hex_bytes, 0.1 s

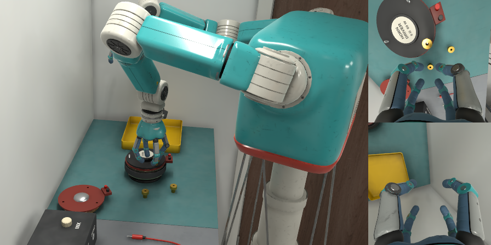R -180 502 1479, -41 91 8, -55 -32 77, 70, tips 0 -42 124, 41 0 123, 0 42 123, -42 0 123. L -54 682 1150, 0 100 0, 91 0 41, 36, tips 0 25 123, 25 0 123, 0 -25 123, -24 0 123. Base. Camera 801, 3 44 90, 100 -7 0

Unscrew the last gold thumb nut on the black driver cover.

8008008008008008007288008008008008008008008008008008008008518247D980480AA9EB68800800800800800800800800800800800800800800800
